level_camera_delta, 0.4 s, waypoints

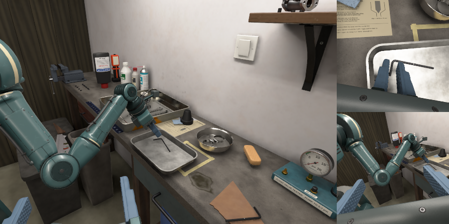R -111 210 182, -30 7 95, 95 -2 30, 110. L -34 399 671, 50 85 19, 36 -1 -93, 15. Camera 445, 1 42 91, 100 -3 0

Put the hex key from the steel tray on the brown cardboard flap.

R500500500 L501522499
